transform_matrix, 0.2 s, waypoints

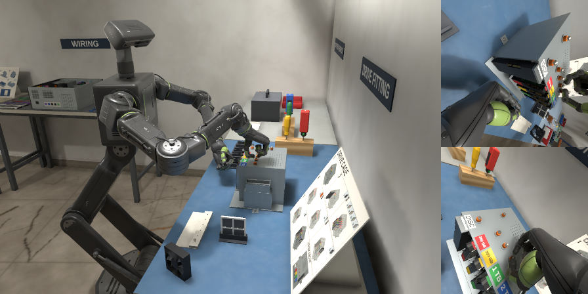R 533 -142 163, 1 0 -100, 93 36 1, 4, tips 19 32 106, 19 57 108, 7 45 65, -10 42 58, -22 41 52. L 408 -63 111, -1 -100 4, -53 4 85, 0, tips 15 -44 124, 21 -54 126, 4 -51 125, -13 -51 121, -28 -53 109. Base. Camera 457 -1319 676, -5 93 -37, 100 4 -3
right matrix: -0.359 0.933 0.007 0.533 0.933 0.359 0.004 -0.142 0.001 0.007 -1.000 0.163; gripper: 0.004; thumb: 0.019 0.032 0.106; index: 0.019 0.057 0.108; middle: 0.007 0.045 0.065; ring: -0.010 0.042 0.058; little: -0.022 0.041 0.052
left matrix: 0.846 -0.533 -0.014 0.408 0.011 0.044 -0.999 -0.063 0.533 0.845 0.043 0.111; gripper: 0.000; thumb: 0.015 -0.044 0.124; index: 0.021 -0.054 0.126; middle: 0.004 -0.051 0.125; ring: -0.013 -0.051 0.121; little: -0.028 -0.053 0.109
base: 0.000 0.000 0.000

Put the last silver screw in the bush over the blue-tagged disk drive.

right matrix: -0.359 0.933 0.007 0.533 0.933 0.359 0.003 -0.142 0.000 0.008 -1.000 0.163; gripper: 0.007; thumb: 0.018 0.032 0.106; index: 0.018 0.062 0.108; middle: 0.007 0.044 0.072; ring: -0.010 0.042 0.060; little: -0.021 0.039 0.057
left matrix: 0.846 -0.533 -0.014 0.408 0.011 0.043 -0.999 -0.063 0.533 0.845 0.042 0.111; thumb: 0.015 -0.047 0.122; index: 0.021 -0.052 0.124; middle: 0.004 -0.050 0.125
